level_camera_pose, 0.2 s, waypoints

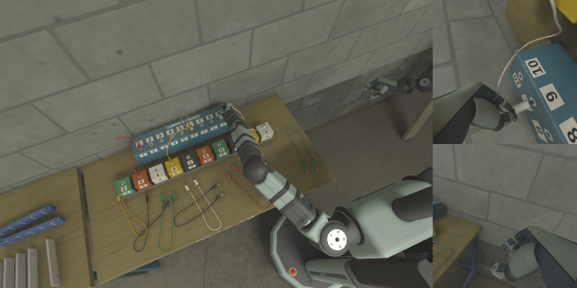R 622 840 665, -56 82 -14, -24 1 97, 15, tips 13 20 104, 12 59 106, 6 36 62, -8 34 55. L -36 950 675, -67 64 36, -46 1 -89, 1, tips 12 -30 105, 13 -51 106, 5 -37 62, -8 -34 56. Base. Camera 1915, -6 89 46, 100 6 0
R656710416444582486476501597015t500500500i500500500m500500500r500500500 L491738419433564536454501411001t500500500i500500500m500500500r500500500 B500500500

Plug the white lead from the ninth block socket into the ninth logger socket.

Rt500499500 L491740419433564536454501411000t500501500i500506500
